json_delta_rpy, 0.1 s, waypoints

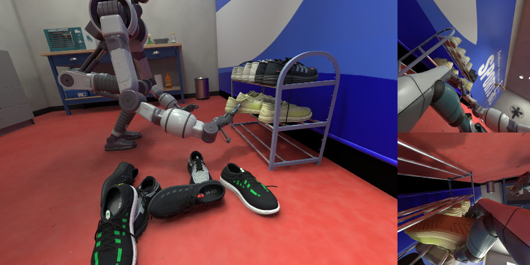R 801 -371 276, 75 18 64, 9 93 -36, 71, tips 22 13 153, 30 109 154, 6 100 155. L 524 43 203, -18 -98 5, -91 15 -38, 119, tips 21 13 152, 30 -130 154, 6 -130 154. Camera 488 -1363 501, 8 94 -33, 99 -11 -8

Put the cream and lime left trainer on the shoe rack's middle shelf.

{"right": {"position": {"x": 59.1, "y": -11.5, "z": -5.0}, "rotation": {"roll": -0.5, "pitch": 0.4, "yaw": 2.1}, "grip": 0.48, "thumb": {"thumb_x": 0.4, "thumb_y": 29.5, "thumb_z": -4.6}, "index": {"index_x": -0.6, "index_y": -18.1, "index_z": -0.5}, "middle": {"middle_x": 0.5, "middle_y": -11.3, "middle_z": -2.3}}, "left": {"position": {"x": 0.2, "y": 0.5, "z": 1.1}, "rotation": {"roll": 0.1, "pitch": -0.1, "yaw": 0.0}}}
